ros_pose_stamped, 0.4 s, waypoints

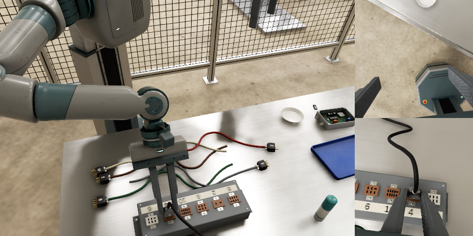R 675 -432 81, 41 -31 -86, -59 -80 1, 25. L 556 228 293, 0 0 -100, 0 -100 0, 128. Camera 906 -668 697, -46 55 -70, 78 63 -1
right_pose: {position: {x: 0.6750, y: -0.4321, z: 0.0805}, orientation: {x: 0.915, y: -0.300, z: 0.254, w: 0.087}}
right_gripper: {position: 0.0247}
left_pose: {position: {x: 0.5561, y: 0.2282, z: 0.2926}, orientation: {x: -1.000, y: -0.001, z: 0.001, w: 0.001}}
left_gripper: {position: 0.1280}

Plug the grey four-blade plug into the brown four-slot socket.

right_pose: {position: {x: 0.6751, y: -0.4334, z: 0.0757}, orientation: {x: 0.915, y: -0.300, z: 0.255, w: 0.087}}
right_gripper: {position: 0.0000}
left_pose: {position: {x: 0.5560, y: 0.2285, z: 0.2927}, orientation: {x: -1.000, y: -0.001, z: 0.001, w: 0.001}}
